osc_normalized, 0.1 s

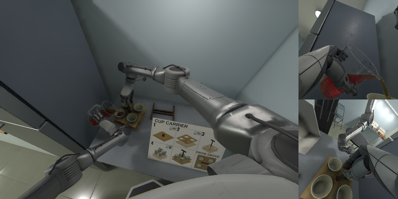R 668 -44 197, 0 1 -100, -74 68 0, 5, tips 16 37 134, 25 57 135, 7 61 136, -12 62 132. L 677 152 141, 97 18 -19, -5 -61 -79, 104, tips 9 10 133, 24 -113 133, 6 -111 136, -12 -111 132. Base. Head -17 49. Camera 134 -23 825, 63 -19 -76, -29 -96 0

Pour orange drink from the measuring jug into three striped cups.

[0.000, 0.000, 0.000, 0.000, 0.000, 0.000, 0.96, 0.000, 0.000, 0.000, 0.000, 0.000, 0.000, 0.000, 0.000, 0.000, 0.000, 0.000, 0.000, -0.004, 0.002, -0.003, -0.020, -0.002, 0.000, -0.74, 0.000, 0.000, 0.000, 0.000, 0.000, 0.000, 0.000, 0.000, 0.000, 0.000, 0.000, 0.000, 0.000, 0.000, 0.000, 0.000, 0.000]
